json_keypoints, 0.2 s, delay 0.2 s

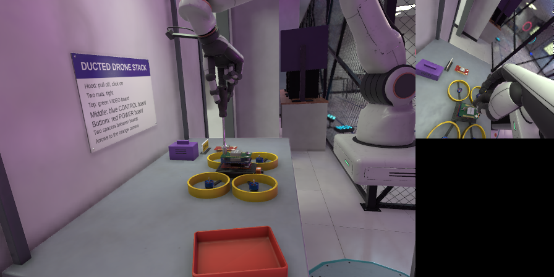R 576 71 1145, -1 1 -100, -28 -96 -1, 25, tips 22 44 176, 33 89 177, 9 92 178, -14 61 80, -31 59 72. Base. Camera 383 887 1215, 28 -93 -25, -96 -27 -8
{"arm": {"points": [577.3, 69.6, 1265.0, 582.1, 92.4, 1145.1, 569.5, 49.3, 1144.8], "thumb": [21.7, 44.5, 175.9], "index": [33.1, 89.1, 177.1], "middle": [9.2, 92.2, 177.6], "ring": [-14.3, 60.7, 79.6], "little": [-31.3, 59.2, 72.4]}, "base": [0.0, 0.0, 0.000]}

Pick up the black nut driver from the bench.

{"arm": {"points": [576.9, 69.2, 1259.7, 579.5, 84.9, 1139.8, 571.2, 56.2, 1139.6], "thumb": [20.5, 58.4, 171.9], "index": [32.3, 85.6, 175.4], "middle": [8.5, 81.7, 173.2], "ring": [-15.0, 60.8, 79.1], "little": [-30.8, 59.1, 73.2]}, "base": [0.1, -0.2, 0.000]}
